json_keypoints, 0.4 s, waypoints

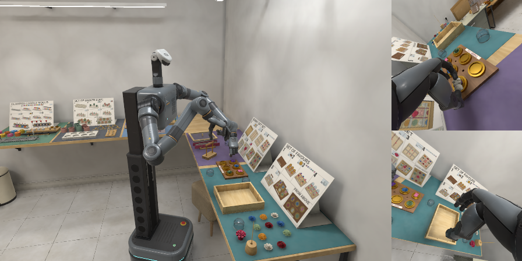R 469 -190 352, -1 -1 -100, 98 21 -1, 63, tips 17 7 124, 27 86 125, 6 86 125, -13 40 66. L 511 197 59, 1 0 -100, -28 96 0, 14, tips 17 -24 108, 26 -65 109, 6 -44 65, -13 -42 58. Base. Camera 652 -1449 871, -23 91 -35, 97 24 -1
{"right": {"points": [469.5, -188.3, 472.3, 428.3, -198.5, 352.7, 509.2, -181.5, 352.0], "thumb": [17.2, 7.2, 123.6], "index": [27.2, 86.3, 124.7], "middle": [5.6, 86.3, 124.8], "ring": [-13.1, 39.9, 66.3]}, "left": {"points": [510.8, 197.0, 179.1, 506.7, 213.1, 59.0, 516.3, 180.6, 59.1], "thumb": [17.2, -24.4, 107.6], "index": [25.6, -65.5, 108.8], "middle": [5.6, -44.1, 65.3], "ring": [-13.4, -41.9, 58.1]}, "base": [0.0, 0.0, 0.000]}

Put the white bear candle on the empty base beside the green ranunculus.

{"right": {"points": [469.5, -188.5, 472.2, 428.3, -198.7, 352.6, 509.2, -181.7, 351.8], "thumb": [17.1, 7.4, 123.6], "index": [27.3, 87.0, 124.7], "middle": [5.6, 85.9, 125.0], "ring": [-13.3, 39.9, 66.4]}, "left": {"points": [505.5, 165.7, 179.3, 506.7, 180.5, 59.2, 506.2, 150.0, 59.3], "thumb": [18.1, -25.8, 106.4], "index": [25.7, -62.2, 107.6], "middle": [5.6, -44.1, 65.2], "ring": [-13.3, -41.6, 58.3]}}
